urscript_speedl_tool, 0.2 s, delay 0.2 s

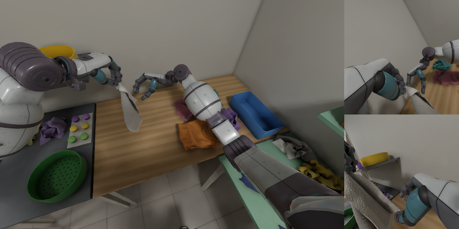R -175 499 550, -65 61 -46, -67 -17 72, 44, tips 21 26 153, 30 90 155, 6 90 155. L -233 340 443, 12 94 33, -35 35 -87, 0, tips 25 -57 152, 30 -76 153, 8 -66 156. Base. Head -7 51. Camera 695, 0 78 63, 100 0 0

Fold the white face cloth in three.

speedl(in_tool([0.005, -0.002, 0.090, 0.00, 0.00, 0.00]), a=5) # right
rq_move(160) # right
set_thumb([0.000, 0.000, 0.000]) # right
set_index([0.000, 0.000, 0.000]) # right
set_middle([0.000, 0.000, 0.000]) # right
speedl(in_tool([0.000, 0.000, 0.000, 0.00, 0.00, 0.00]), a=5) # left
rq_move(255) # left
set_thumb([0.000, 0.000, 0.000]) # left
set_index([0.000, 0.000, 0.000]) # left
set_middle([0.000, 0.000, 0.000]) # left
set_base([0.000, 0.000, 0.00])
set_head([0.00, 0.00])
